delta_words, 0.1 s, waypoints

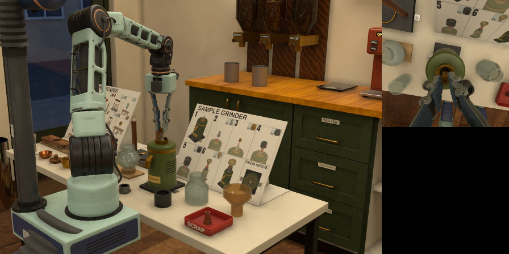R -103 420 1595, 0 100 0, 95 0 -31, 15. Base. Camera 656, 0 26 97, 100 0 0

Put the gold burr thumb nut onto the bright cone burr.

R right 1 near 1 cw 6 open 10 B500500500
